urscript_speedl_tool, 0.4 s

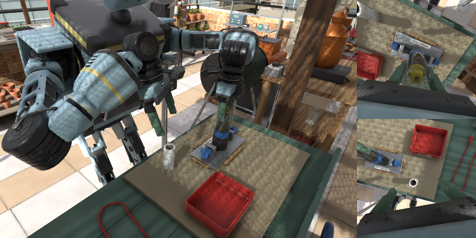R -21 355 553, 32 94 -9, -26 -1 -97, 110. L 174 402 678, 0 100 0, 53 0 85, 54. Base. Camera 566, 2 53 84, 100 -4 0

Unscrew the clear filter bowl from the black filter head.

speedl(in_tool([0.000, 0.000, 0.000, 0.00, 0.00, 0.00]), a=5) # right
rq_move(0) # right
speedl(in_tool([0.002, 0.001, -0.001, 0.00, -0.01, -2.07]), a=5) # left
rq_move(154) # left
set_base([0.000, 0.000, 0.000])
